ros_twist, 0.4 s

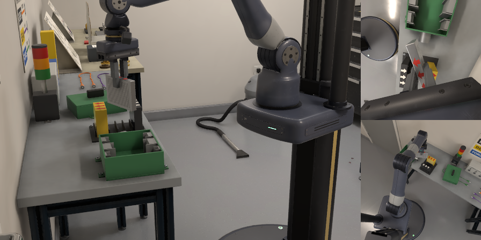R 600 -106 180, 0 0 -100, 100 8 0, 16. Base. Camera 1221 1017 493, -56 -76 -32, -80 60 -2

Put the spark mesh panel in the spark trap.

twist: {linear: {x: 0.059, y: 0.129, z: 0.000}, angular: {x: -0.01, y: 0.02, z: 0.72}}
gripper: {position: 0.000}
cmd_vel: {linear: {x: 0.000, y: 0.000}, angular: {z: 0.000}}
